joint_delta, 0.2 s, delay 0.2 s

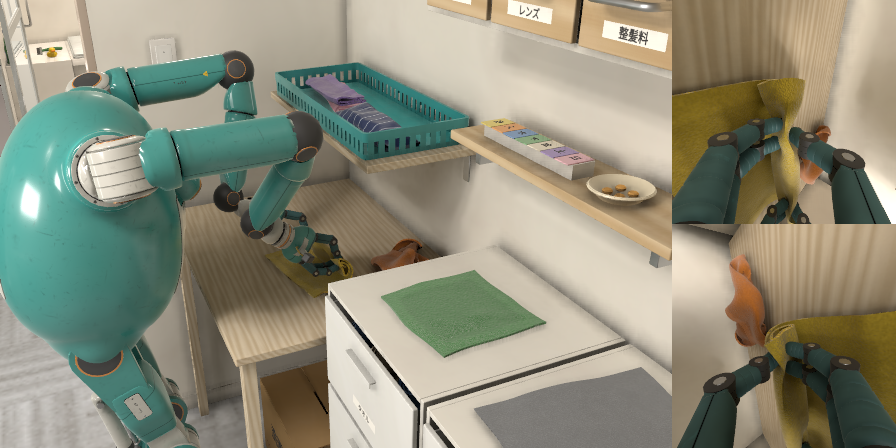R joints 102 21 -128 109 23 -72 -34, 486 -46 55, 79 3 -62, -62 0 -79, 3, tips 0 -12 145, 12 9 145, -12 8 145. L joints 109 19 -144 118 -164 70 164, 466 107 53, 78 -4 -62, 62 0 78, 5, tips 0 13 145, 12 -9 145, -12 -10 145. Torso joints 484. Base. Camera -68 -1414 868, 34 83 -43, 92 -39 -3

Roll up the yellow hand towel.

R484482489494472455519497t500514494i500491497m500493496 L497451471492505550551495t500485493i500507497m500509497 T501 B500500500
